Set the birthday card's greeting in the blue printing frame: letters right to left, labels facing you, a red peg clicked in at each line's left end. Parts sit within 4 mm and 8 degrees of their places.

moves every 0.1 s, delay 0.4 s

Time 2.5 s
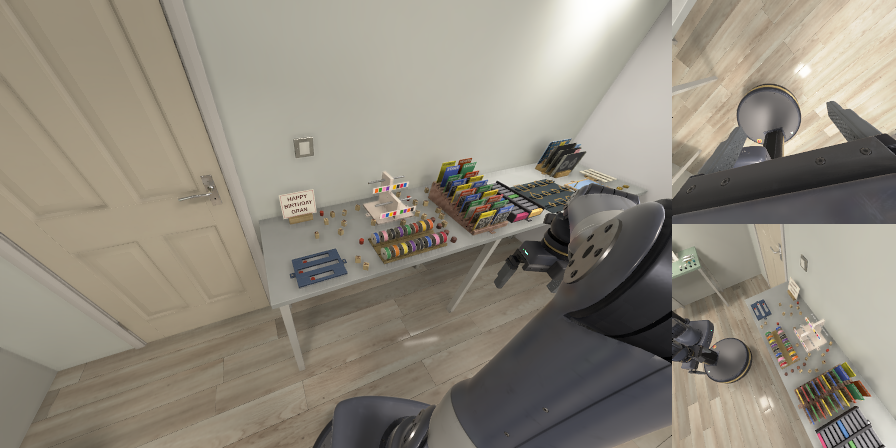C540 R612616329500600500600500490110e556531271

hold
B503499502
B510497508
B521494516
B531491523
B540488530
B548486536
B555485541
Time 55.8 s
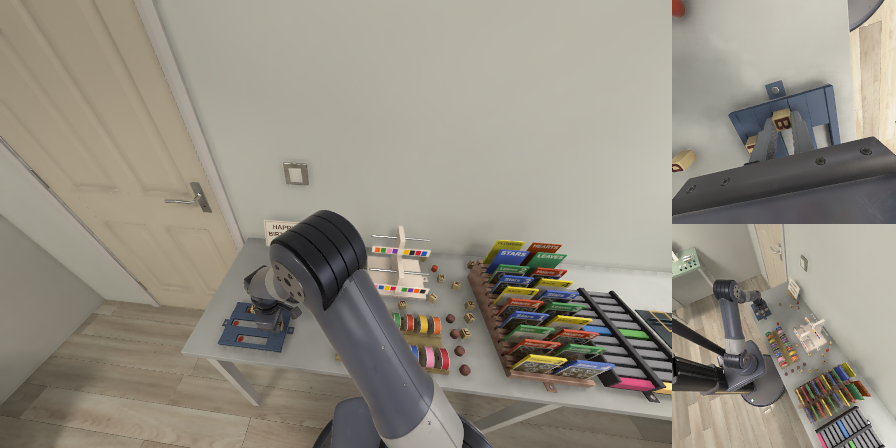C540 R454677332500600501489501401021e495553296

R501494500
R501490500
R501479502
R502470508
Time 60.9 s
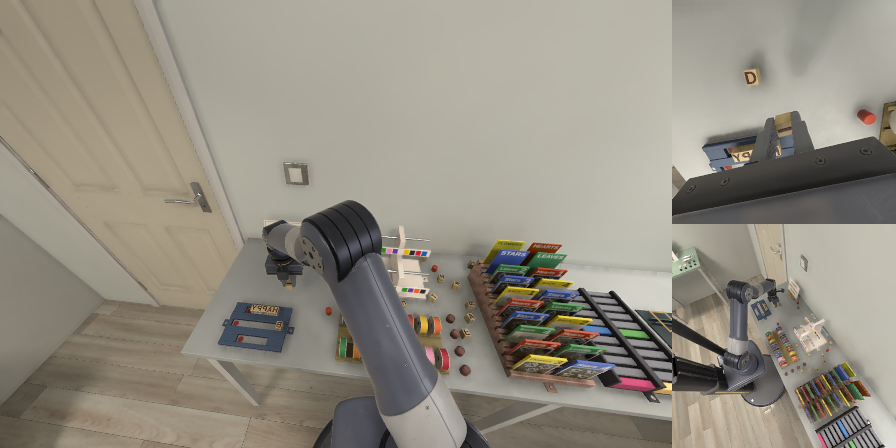C540 R460665361500600500600500507021e502556307

R489499469500456501500
R490500471500458500500
R492503477500467500500
R495506484499477500500
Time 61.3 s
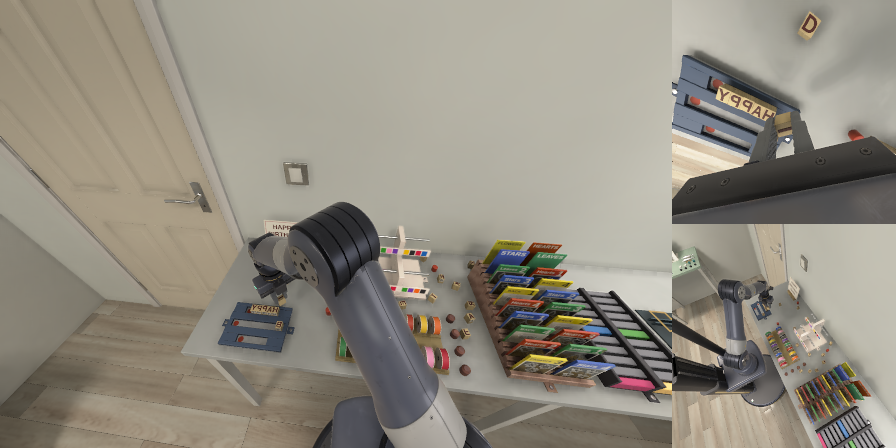C540 R454665347500600500573500568021e500553300

R498508491499488500500
R499508497500496500500
hold
R501501500
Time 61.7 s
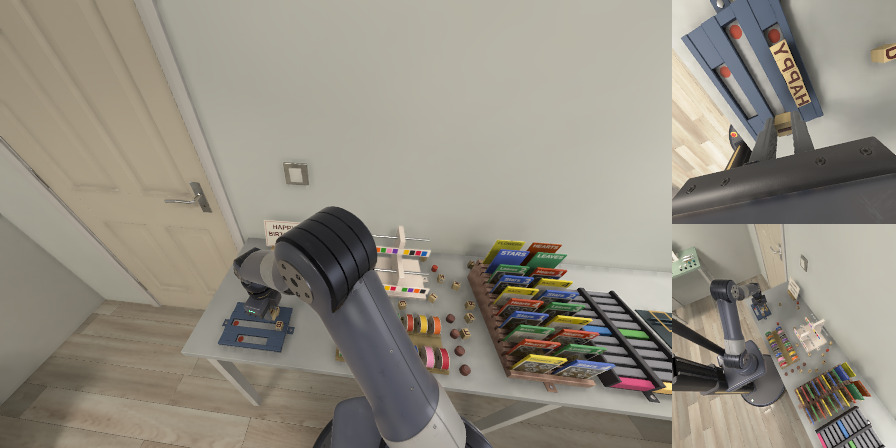C540 R450665335500600500522500597021e498550294

hold
hold
R502505499
R503510499
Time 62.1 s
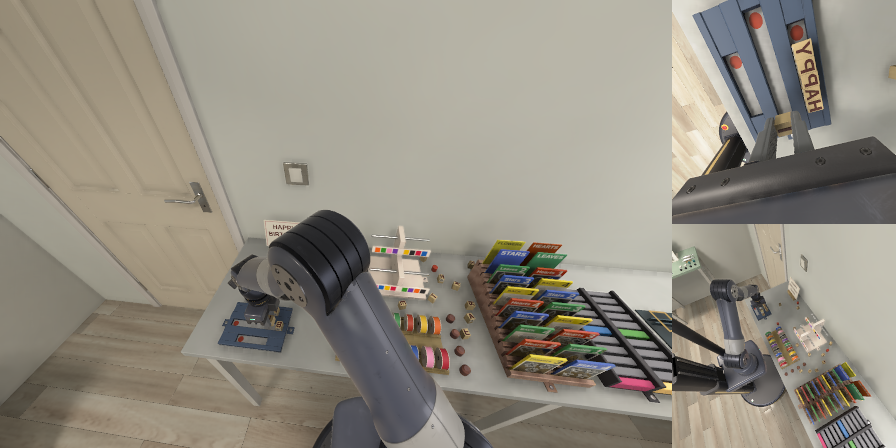C540 R449668333500600500511500599021e496551294

R502512500
R501511500
R502510499
R503508499
R504505500
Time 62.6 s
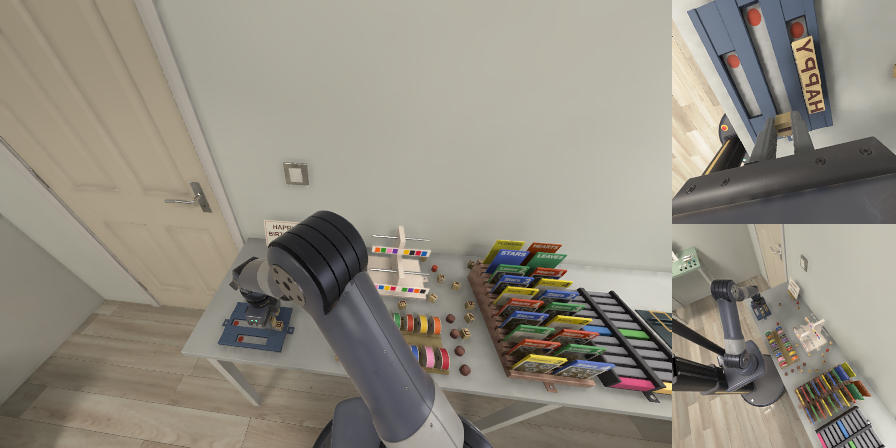C540 R449671333500600500511500599021e495552295

R503503500
R503503499
R503503499500500500500
hold
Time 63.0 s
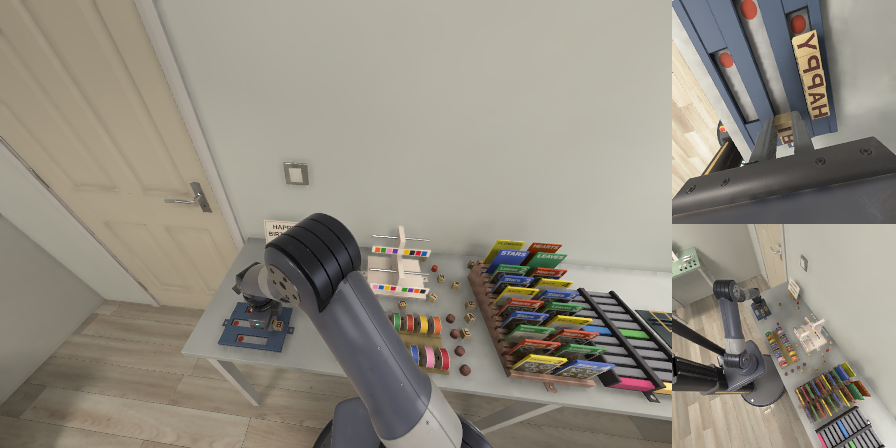C540 R450675333500600500511500599021e494554296

hold
hold
R503500499500500499514
R503499499
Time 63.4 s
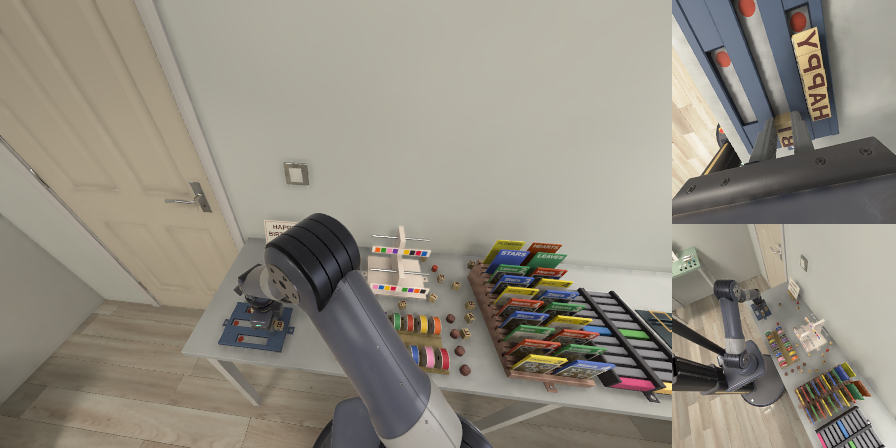C540 R450677333499600500511500599021e494555297

R501498500
R500497500
R501496500
R501491499
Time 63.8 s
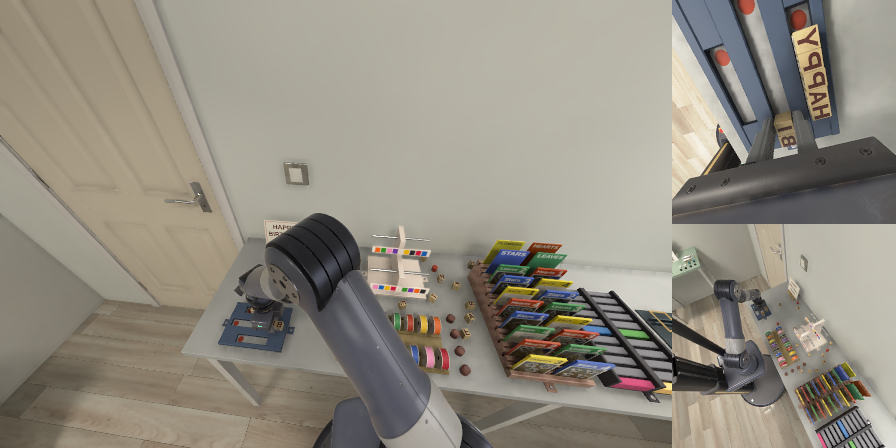C540 R450677333499600500511500599030e494555297

R501477499
R503463499
R513457497
R526460495
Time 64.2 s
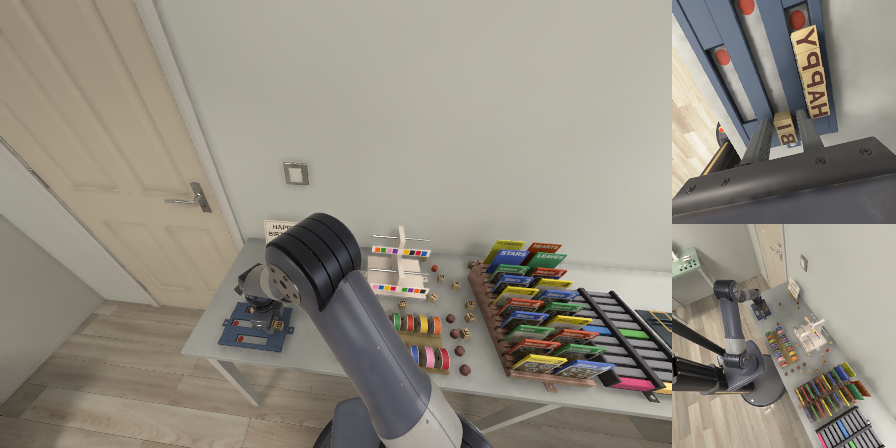C540 R451676333500600500511500599035e494554296

R543472493
R556485491
R562494492
R562498494
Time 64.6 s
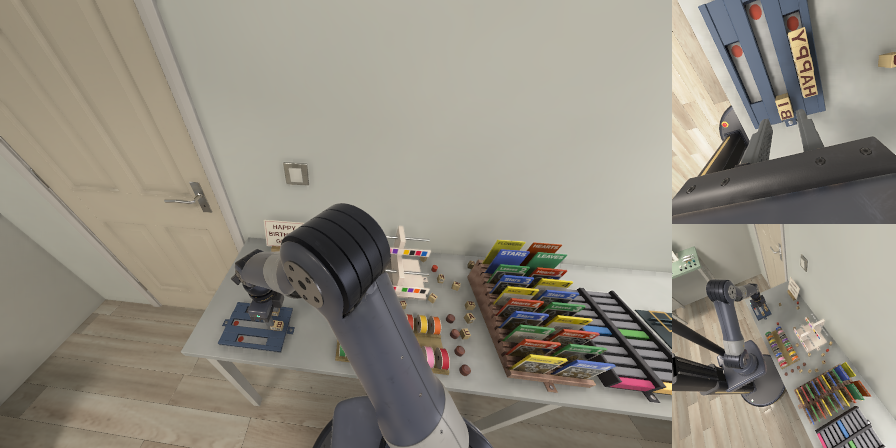C540 R454660332500600500511500599035e501547291

R562500497
R561500499500501499500
R560500502
R560500504
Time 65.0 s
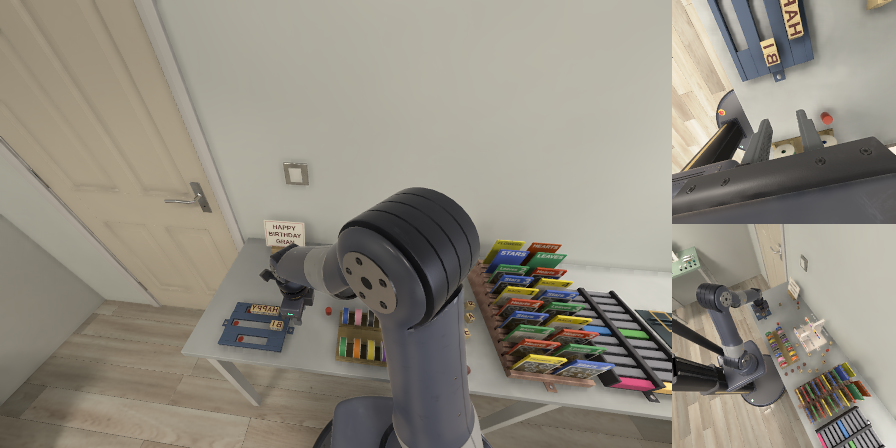C540 R478654329499600500511500599035e516537284

R559500507
R558500510
R557500513
R556500515
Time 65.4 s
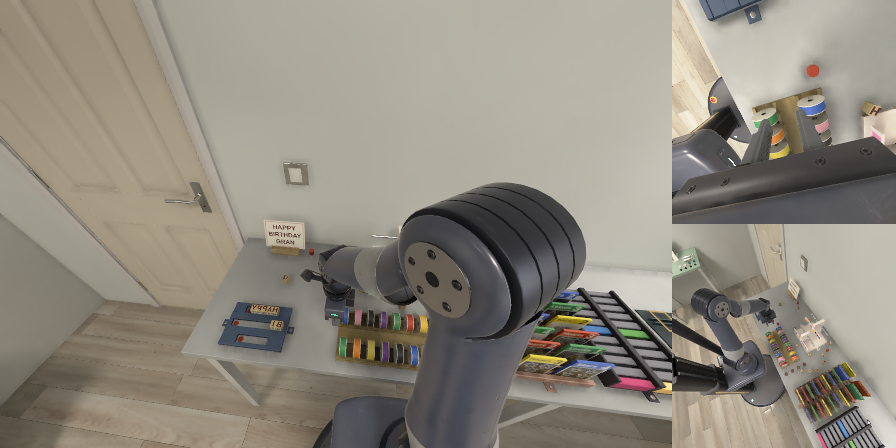C540 R504655330500600500512500599035e528533280

R556500518500501500500
R555500521
R554500524500500499500
R553500526
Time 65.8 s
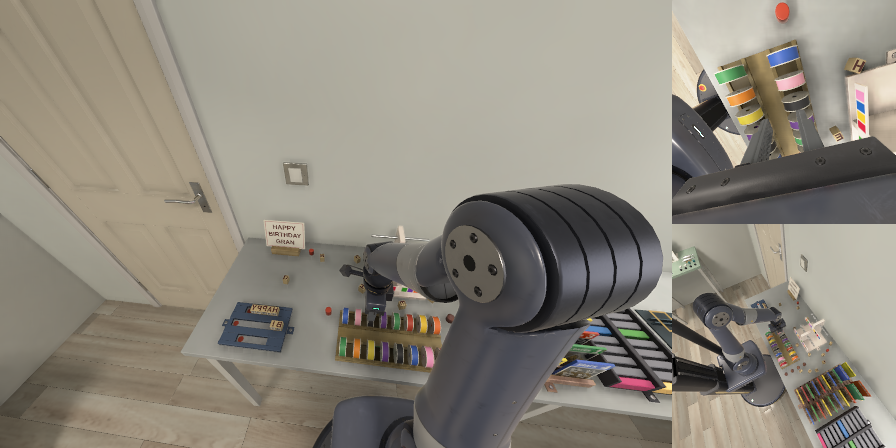C540 R528655334499600500512500599035e537532279

R553500528
R553501531
R551501534500501499500
R550500536
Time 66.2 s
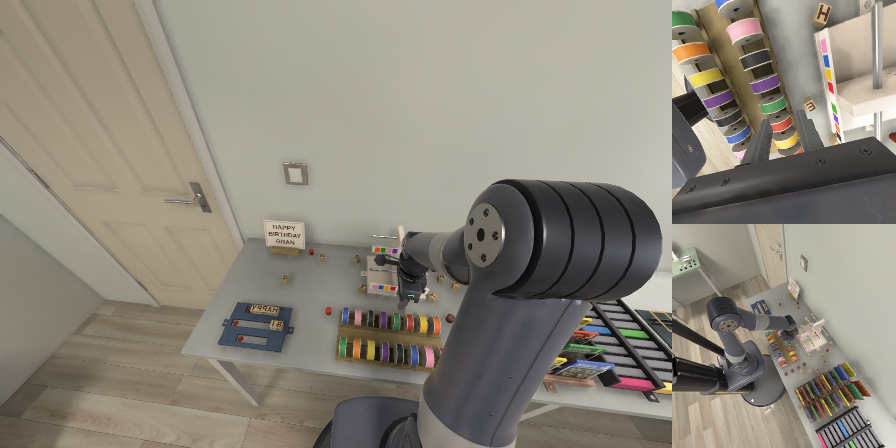C540 R551654343499600500513500599035e544534285

R549500538
R548501540
R545504540
R540510538
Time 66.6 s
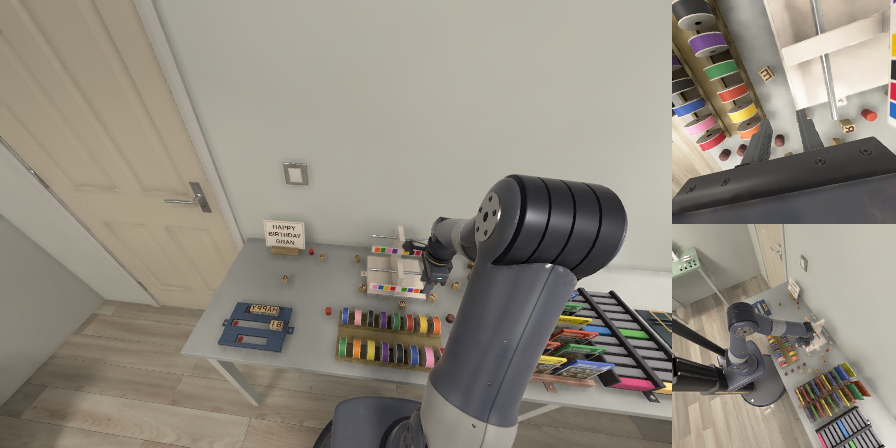C540 R574655357499600499514501599035e554539295

R528521528
R515529516
R507524507
R502515501
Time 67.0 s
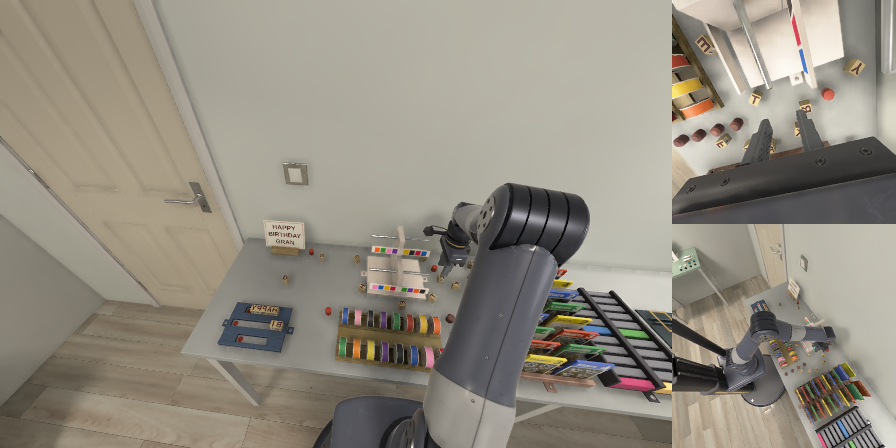C540 R594656374500600499514501599035e564549308

R500506499
hold
R499499499
hold
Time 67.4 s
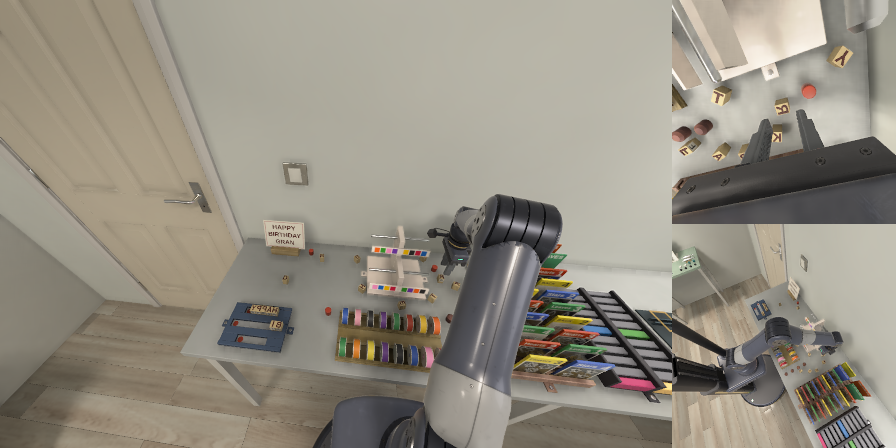C540 R600666381500600499514501599035e570560317

hold
hold
hold
R499499499
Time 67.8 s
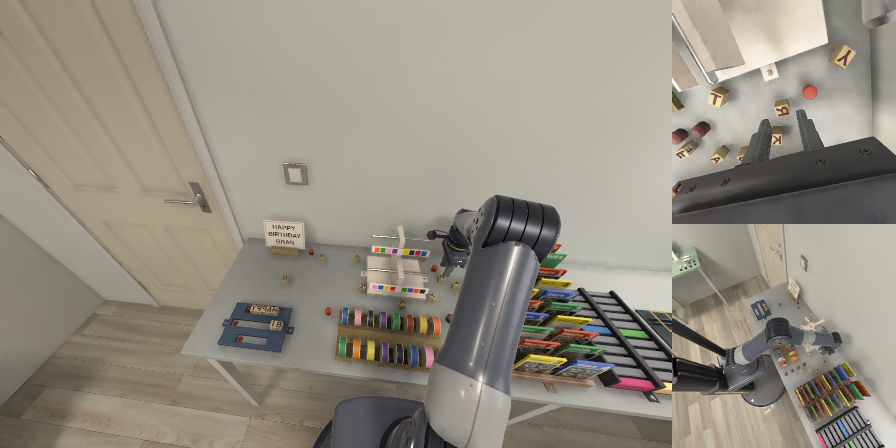C540 R600667381500600500514500599035e571560318

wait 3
R499503499500501500500
R498508499
R498518499
R498526498500501500500
R498524498
